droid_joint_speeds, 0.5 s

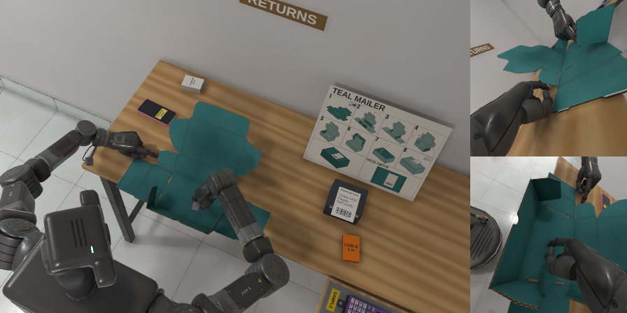R joints 55 23 -65 85 62 -79 -20, 462 -63 833, -10 -32 -94, 28 90 -34, 0, tips 33 78 95, 29 110 122, 5 40 64, -10 38 59, -22 38 55. L joints 43 41 -50 51 130 -56 -100, 556 273 794, 26 -37 -89, -34 83 -44, 0, tips 32 -78 95, 29 -110 121, 5 -40 64, -10 -38 59, -22 -38 54. Torso joints 328. Base. Camera -139 -363 2257, 49 19 -85, 43 -90 5

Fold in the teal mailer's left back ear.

[0.00, 0.00, 0.00, 0.00, 0.00, 0.00, 0.00, 1.00, 0.000, 0.000, 0.000, 0.000, 0.000, 0.000, 0.000, 0.000, 0.000, 0.000, 0.000, 0.000, 0.000, 0.000, 0.000, 0.05, -0.09, 0.00, -0.13, -0.02, -0.05, -0.03, 1.00, 0.000, 0.000, 0.000, 0.000, -0.001, 0.000, 0.000, 0.000, 0.000, 0.000, 0.000, 0.000, 0.000, 0.000, 0.000, 0.000, 0.000, 0.000, 0.000]
